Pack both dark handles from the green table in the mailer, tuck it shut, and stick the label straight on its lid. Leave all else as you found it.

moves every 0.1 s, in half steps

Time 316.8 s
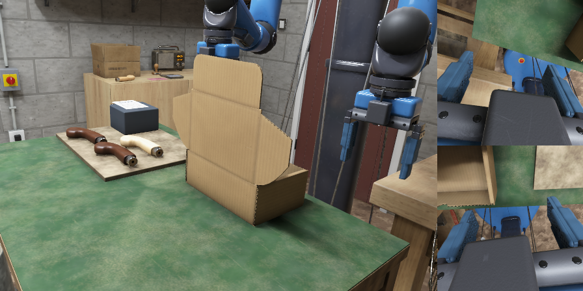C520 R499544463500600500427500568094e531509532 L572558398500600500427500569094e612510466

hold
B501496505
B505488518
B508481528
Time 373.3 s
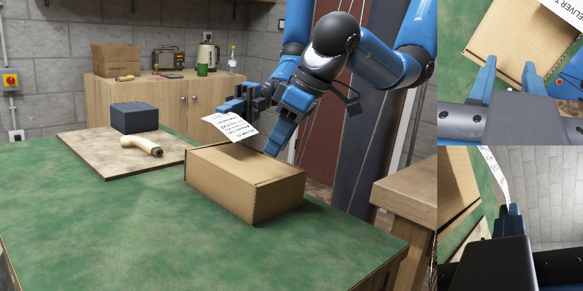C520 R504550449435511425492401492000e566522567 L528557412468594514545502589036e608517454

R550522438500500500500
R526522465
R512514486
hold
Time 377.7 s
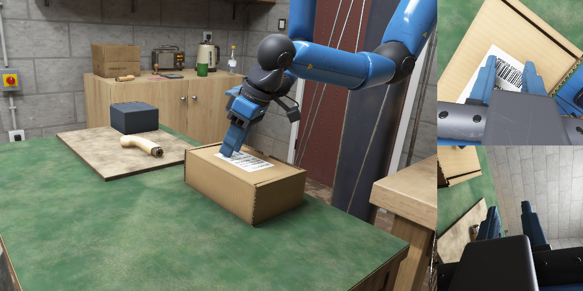C520 R509547473435510425493401492031e576517587 L508568436468594513544503590036e600516460

L499510503
hold
L501510502
hold
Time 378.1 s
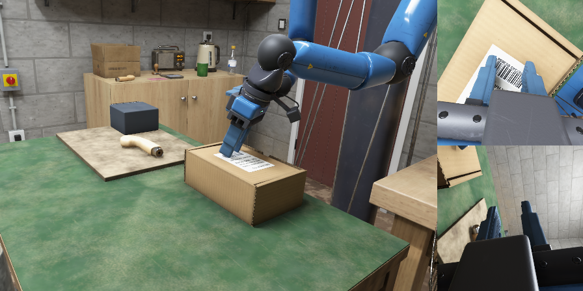C520 R509547473435510425493401492031e576517587 L508568436467594513544503590036e600516460

hold
R497500499
hold
hold
R498502501
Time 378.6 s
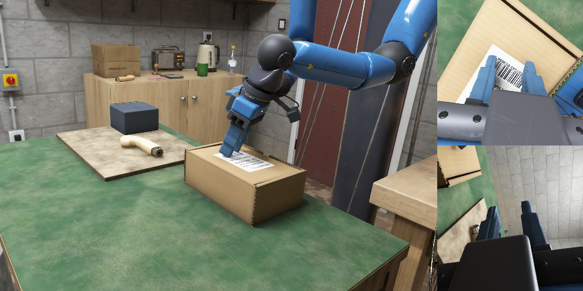C520 R509547473435510425493401492031e576517587 L508568436467594513544503590036e600516460

hold
hold
R497500499 L502492499
L508474492503500501504
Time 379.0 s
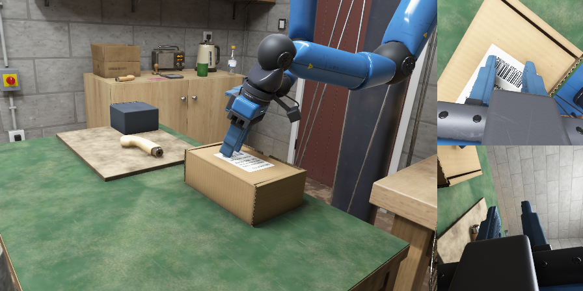C520 R508548473435510425493401492031e576517587 L508567436468594513545502589036e600516460

L530452472506500508500
L555442455510500518508
L571442442512500523500
L577444437511500526505
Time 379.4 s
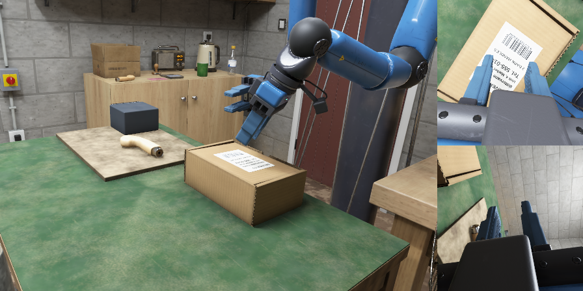C520 R508547473435510425493401492031e576517587 L519556427457588519544502590044e609519459

L577446435511500526500
L570452440512500523500
L553464456510500518500
L532476473507500512500
